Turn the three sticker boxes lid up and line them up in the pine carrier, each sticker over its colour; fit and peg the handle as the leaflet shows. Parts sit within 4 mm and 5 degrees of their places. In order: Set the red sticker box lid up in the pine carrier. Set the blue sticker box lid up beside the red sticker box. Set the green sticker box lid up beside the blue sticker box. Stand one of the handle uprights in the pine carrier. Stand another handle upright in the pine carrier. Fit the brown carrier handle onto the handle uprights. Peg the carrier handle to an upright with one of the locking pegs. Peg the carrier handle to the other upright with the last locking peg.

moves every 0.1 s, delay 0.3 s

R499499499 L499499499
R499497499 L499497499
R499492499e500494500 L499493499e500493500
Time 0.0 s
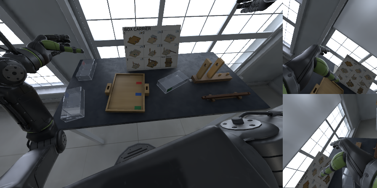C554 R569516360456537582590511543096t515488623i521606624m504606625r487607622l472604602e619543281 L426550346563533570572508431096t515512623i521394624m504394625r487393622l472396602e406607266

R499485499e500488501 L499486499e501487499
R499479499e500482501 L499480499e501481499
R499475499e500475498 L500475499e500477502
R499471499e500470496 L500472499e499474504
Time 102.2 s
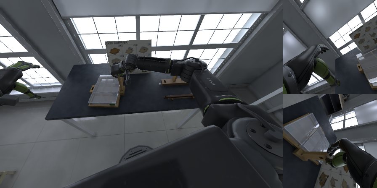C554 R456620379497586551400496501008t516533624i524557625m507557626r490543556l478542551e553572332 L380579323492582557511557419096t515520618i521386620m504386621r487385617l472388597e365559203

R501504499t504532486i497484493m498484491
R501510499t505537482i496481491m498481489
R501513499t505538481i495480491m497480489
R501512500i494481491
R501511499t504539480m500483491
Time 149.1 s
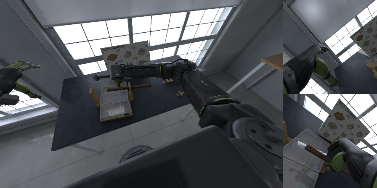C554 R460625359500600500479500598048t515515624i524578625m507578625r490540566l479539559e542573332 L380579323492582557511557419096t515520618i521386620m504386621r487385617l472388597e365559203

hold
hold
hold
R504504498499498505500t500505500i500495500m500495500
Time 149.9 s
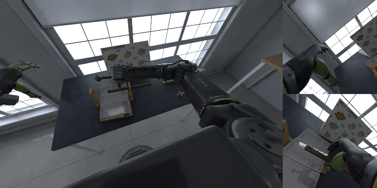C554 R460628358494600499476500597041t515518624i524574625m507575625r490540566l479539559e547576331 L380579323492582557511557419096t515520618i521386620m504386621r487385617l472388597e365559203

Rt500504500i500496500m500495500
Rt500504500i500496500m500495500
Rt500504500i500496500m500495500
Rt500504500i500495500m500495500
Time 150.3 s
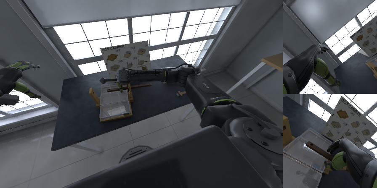C554 R460631358490600498474500597032t515522624i524570625m507569625r490540566l479539559e548578330 L380579323492582557511557419096t515520618i521386620m504386621r487385617l472388597e365559203

R501499500t500504500i500495500m500495500
Rt500504500i500495500m500495500
Rt500505500i500495500m500495500
Rt500505500i500495500m500495500
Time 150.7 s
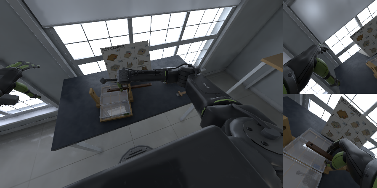C554 R460631358490600498474500597022t515527624i524564625m507563625r490540566l479539559e549578331 L380579323492582557511557419096t515520618i521386620m504386621r487385617l472388597e365559203

Rt500502500i500495500m500499500
Ri500499499m500498499
Rt501510497i499497498m499495497r500500499
Rt502518494i498494497m499492496r500500497l500501498
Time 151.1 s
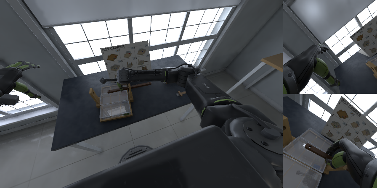C554 R460631358491600498474500597013t515530625i524559626m507559626r490540566l479539559e548578330 L380579323492582557511557419096t515520618i521386620m504386621r487385617l472388597e365559203

Rt502522492i498491497m499490495l501500497
R500499499t502520493r500500497l501501497
R495499498500501500500r500500497l501501498
R488499497500502500500i499490497l500500498
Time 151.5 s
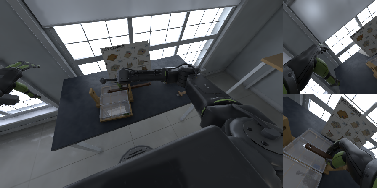C554 R460631358491600498474500597011t515532624i523558625m506558625r490540564l479539558e548578331 L380579323492582557511557419096t515520618i521386620m504386621r487385617l472388597e365559203

R480498496500503500500r500500497l500500498
R474498495500503500500
R472498495500503500500r500501497l500501498e468499497
R473498495e470498496
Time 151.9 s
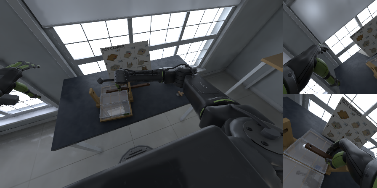C554 R456631358491600498476500597011t515532624i524558625m506558625r490540561l479540555e545578330 L380579323492582557511557419096t515520618i521386620m504386621r487385617l472388597e365559203

R479498495500501501500e476499496
R485499495r500501498l500501498e482499497
R493499497e489500498
hold
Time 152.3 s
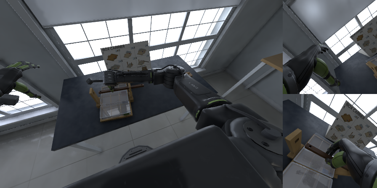C554 R444631356491600498480500598011t515532624i524558625m506558625r490541558l479541553e533579329 L380579323492582557511557419096t515520618i521386620m504386621r487385617l472388597e365559203

hold
hold
hold
hold
hold
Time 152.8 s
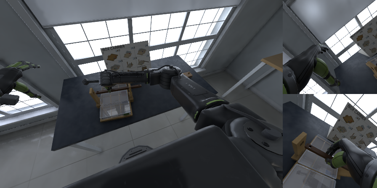C554 R441631355490599498480500598011t515532624i524558625m506558625r490542556l478541551e528578328 L380579323492582557511557419096t515520618i521386620m504386621r487385617l472388597e365559203

R498499499
R495499498501500499500
R494499497
R494499497500500500500
R494499498
R493499498
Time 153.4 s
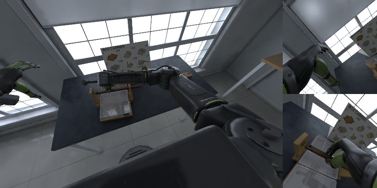C554 R439631355491600498480500598011t515532624i524558625m506558625r490542556l478541551e527578328 L380579323492582557511557419096t515520618i521386620m504386621r487385617l472388597e365559203

R493499498
R494499497
hold
R500499499
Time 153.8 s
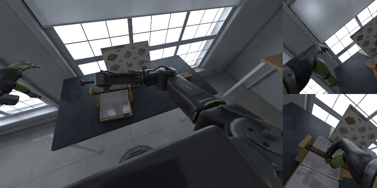C554 R436631354491600498480500598011t515532624i524558625m506558625r490542556l478541551e523579327 L380579323492582557511557419096t515520618i521386620m504386621r487385617l472388597e365559203

hold
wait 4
R495499499
R490499497
R487499495
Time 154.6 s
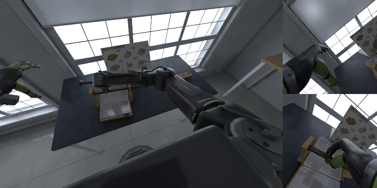C554 R435631354491600498480500598011t515532624i524558625m506558625r490542556l478541551e522579326 L380579323492582557511557419096t515520618i521386620m504386621r487385617l472388597e365559203

R489499496
R492499497
R496499498
R499499499
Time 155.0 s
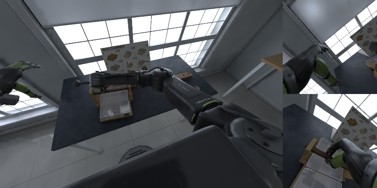C554 R431631353491600498480500598011t515532624i524558625m506558625r490542556l478541551e518579325 L380579323492582557511557419096t515520618i521386620m504386621r487385617l472388597e365559203

hold
hold
hold
Ri497490496m499491496r499501500
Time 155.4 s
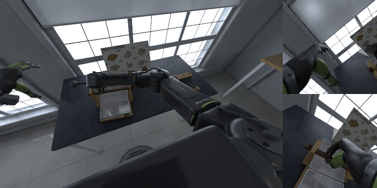C554 R428631352491600498480500598011t515532624i524558625m506558625r490542556l478541551e515579324 L380579323492582557511557419096t515520618i521386620m504386621r487385617l472388597e365559203

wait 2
Rt501510497i500495498m500495498
Rt501500500i501500500m501500500r501500500
Rt500498500i501502500m500502500
Rt500496500i500504500m500504500
Rt500491500i500512500m500512500r500499502l500499501
Rt500489500i500513500m500513500r499500504l500498505
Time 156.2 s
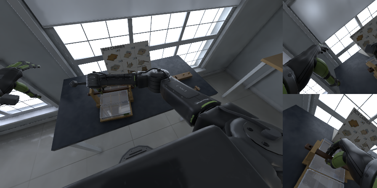C554 R428631352491600498480500598013t515530624i524558625m507559625r490543556l478541551e515579324 L380579323492582557511557419096t515520618i521386620m504386621r487385617l472388597e365559203

Rt500494500i500509500m500509500r499499504l500499504
Rr500498506
Rt500501500l501500502
Rr500499505
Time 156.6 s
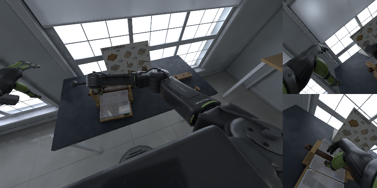C554 R428631352491600498480500598035t515521624i524571625m506571625r490542559l478540554e515579324 L380579323492582557511557419096t515520618i521386620m504386621r487385617l472388597e365559203

R501496499r500500502l500500502
R501491499r500500502l500500502
R501485500
R502480500l500500502e498489503
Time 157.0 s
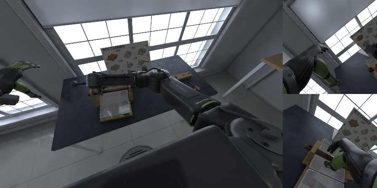C554 R428631352491600498480500598036t515521624i524572625m506573625r490540565l479540556e515579324 L380579323492582557511557419096t515520618i521386620m504386621r487385617l472388597e365559203

R502480500e497488503
R501483499e498490502
R501489499l501499501
hold
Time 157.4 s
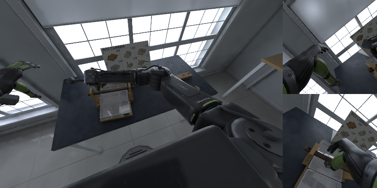C554 R428625352491600498480500598036t515521624i524572625m506573625r490540566l478540559e515576325 L380579323492582557511557419096t515520618i521386620m504386621r487385617l472388597e365559203

R502498499
hold
hold
Rt500499500i500502500m500499500
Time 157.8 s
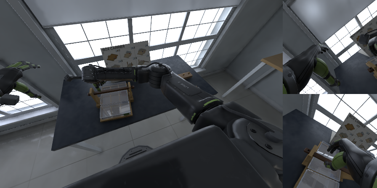C554 R428621352491600498480500598036t515521624i524572625m506573625r490540566l479539560e515573325 L380579323492582557511557419096t515520618i521386620m504386621r487385617l472388597e365559203

Rt500492501i498510502m499490494
Rt500480502i496521502m499475477
Rt501473500i495524500m499475462
Rt500476497i494522496m500484460
Ri498513497m500497476
Rt500493498i497506498m501499489
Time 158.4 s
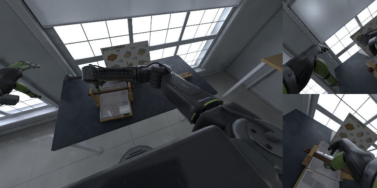C554 R428621352491600498480500598044t515512626i522584627m506559617r490540566l479539560e515573325 L380579323492582557511557419096t515520618i521386620m504386621r487385617l472388597e365559203

Rm501499495
Rm501499497
R507497502t500512501i499489501
R519494505500500501500
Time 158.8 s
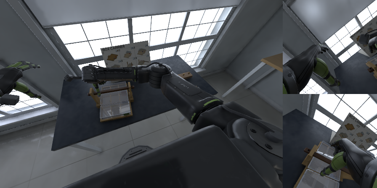C554 R428621352491600498480500598071t515489623i517605624m505545577r490540566l479539560e515573325 L380579323492582557511557419096t515520618i521386620m504386621r487385617l472388597e365559203

R533490509500499502500t500514501i500487501
R545488512499498503500t500512500i500488500
R551486514499498503500t500513500i500488500e552495513
R552486514499498502500t500512500i500489500
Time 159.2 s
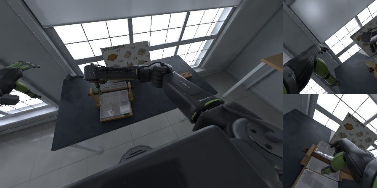C554 R431620353490600498480500598057t515497624i515595625m506544574r490540566l479539560e519573327 L381579323492582557511557419096t515520618i521386620m504386621r487385617l472388597e366559203

R552486514499498502500t500502500i500498500
R551488514499498503500t500508499i500492499m500500498r500501498l500500498
R551491513499498503500t500502500i500496500m499500500r500501500l500500499e552495496
R551495513499498502500t500503500i500497500m500500501
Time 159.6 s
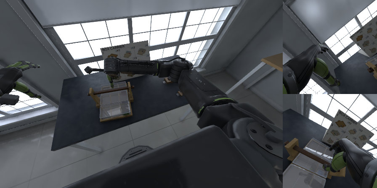C554 R451615359486599497477500597035t515512624i515581625m506544574r490540566l479539560e541571332 L380579323492582557511557419096t515520618i521386620m504386621r487385617l472388597e365559203

R550499514499498502500t500504500i500495500m500500501r499500500
R549504514498498503500t501512498i501487498m500500497r500500497l500501498
R548508513t500501500i500501500m500500499r500499500l500500501
R548512513499499502500t500496501m500500501r500500501e539499482
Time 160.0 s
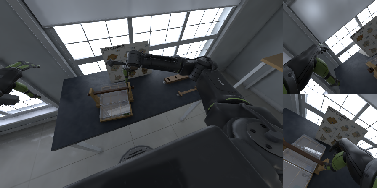C554 R473611365483598496474500597029t515516624i515576625m506543574r490541566l479539559e564570330 L380579323492582557511557419096t515520618i521386620m504386621r487385617l472388597e365559203

R547517512499498503500e538498480
R547521513499498503500t500497500
R545524512500498503500
R545527512500499502500
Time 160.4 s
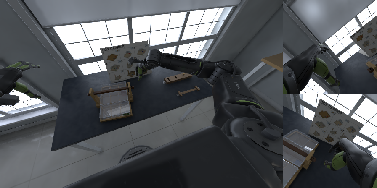C554 R493615371479598493472501596023t515520624i515574625m506543573r490540565l479539559e582570323 L380579323492582557511557419096t515520618i521386620m504386621r487385617l472388597e365559203

R545529512499499502500
R544529512499498503500
R544529512
R544529512500499502500
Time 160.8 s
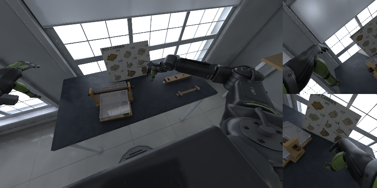C554 R512625376476597492469500595027t515517624i515576625m506543574r490540566l479539560e595571314 L380579323492582557511557419096t515520618i521386620m504386621r487385617l472388597e364559203

R540526510500499502500
R533521508500499502500
R520513505
R509505502e499498502
